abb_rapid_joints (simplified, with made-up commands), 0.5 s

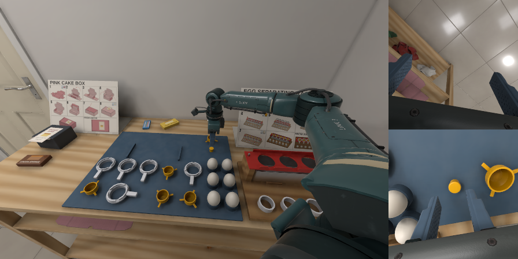R joints 90 58 -99 82 -88 82 -31, 507 -378 83, -1 1 -100, 82 -57 -1, 36. L joints 46 103 -38 113 101 -94 15, 314 474 208, 0 0 -100, 0 100 0, 110. Torso joints 384. Base. Head -31 35. Camera 105 -45 509, 70 -41 -58, -51 -86 0
T_ROB_R: MoveAbsJ [89.9,58.2,-98.7,82.4,-88.4,81.6,-31.0], v10, fine, tool0;
T_ROB_R: g_MoveTo 36.4;
T_ROB_L: MoveAbsJ [46.3,102.6,-38.4,113.4,101.4,-94.3,15.3], v10, fine, tool0;
T_ROB_L: g_MoveTo 110.0;
Set_torso [384.4];
Set_base [0.0,0.0,0.0];
Set_head [-30.5,35.4];

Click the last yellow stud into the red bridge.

T_ROB_R: MoveAbsJ [89.5,58.4,-98.7,82.4,-88.7,80.9,-31.2], v10, fine, tool0;
Set_base [0.0,0.1,0.0];
